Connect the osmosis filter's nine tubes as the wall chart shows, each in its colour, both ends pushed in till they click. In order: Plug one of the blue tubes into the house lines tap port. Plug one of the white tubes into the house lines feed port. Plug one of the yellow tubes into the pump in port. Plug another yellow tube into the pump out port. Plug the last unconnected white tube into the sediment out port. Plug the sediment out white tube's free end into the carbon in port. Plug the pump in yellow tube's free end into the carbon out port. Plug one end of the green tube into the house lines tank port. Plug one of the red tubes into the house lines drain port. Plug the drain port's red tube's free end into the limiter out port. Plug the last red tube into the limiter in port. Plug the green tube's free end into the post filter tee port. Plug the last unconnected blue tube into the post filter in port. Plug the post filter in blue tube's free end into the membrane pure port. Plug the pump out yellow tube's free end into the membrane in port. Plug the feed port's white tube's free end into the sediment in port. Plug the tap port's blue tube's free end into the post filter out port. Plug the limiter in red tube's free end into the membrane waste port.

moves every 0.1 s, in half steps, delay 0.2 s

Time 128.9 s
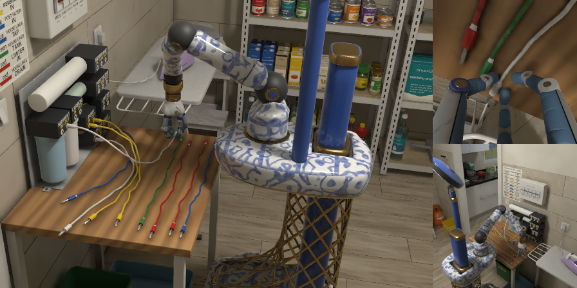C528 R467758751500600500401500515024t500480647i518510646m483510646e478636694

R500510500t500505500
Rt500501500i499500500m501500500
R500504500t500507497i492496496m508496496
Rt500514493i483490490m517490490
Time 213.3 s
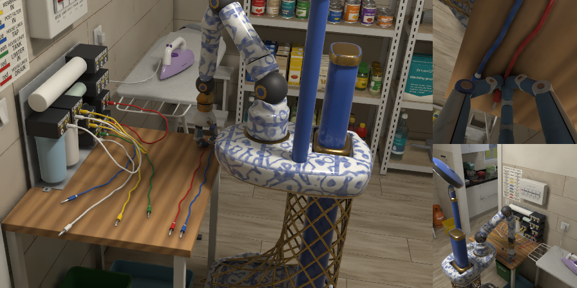C528 R497759737500600500402500518002t500489645i508505643m499506641e510616729

R500464500t500512494i488493492m506492495
R500448500t500506498i494497497m499496500
R501448498t500507497i493496496m501495499
R501460498t500510495i490494494m504494497
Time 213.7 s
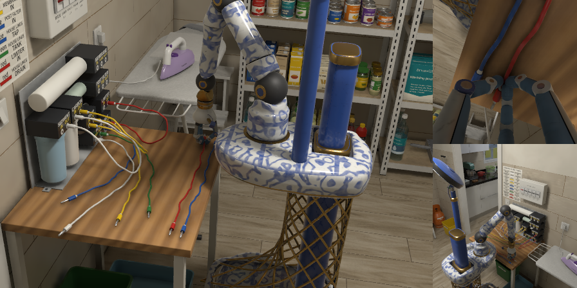C528 R497753737500600500402500518002t500488645i508505644m498505641e517610726

R500476500t500513493i487492492m507492495
R499490502t500512494i489494493m505494496
Rt500508496i493496496m501496499
R500500500498500499500
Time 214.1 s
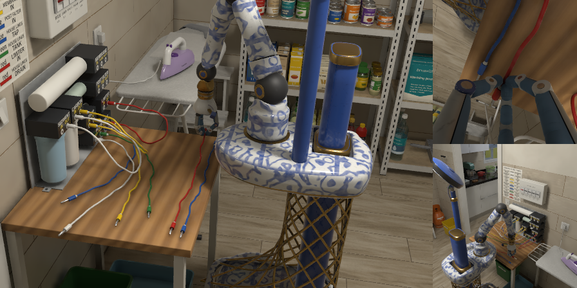C528 R497746737500600500402500518002t500488646i508505644m498505641e522606724

hold
hold
hold
R495496497500494500500
